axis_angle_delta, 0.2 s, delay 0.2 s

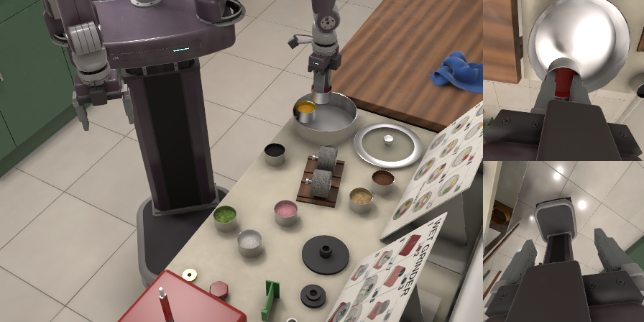R 327 -123 256, 0 0 -100, 0 -100 0, 94. L 138 451 114, 1 -1 -100, 75 -66 2, 27. Camera 1374 62 1070, -72 8 -69, 17 98 -5

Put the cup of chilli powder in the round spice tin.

right position: 0.0 0.0 0.0
left position: -2.1 2.0 -1.0; rotation: 0.61 0.79 0.09 0.8; gripper: 2.9
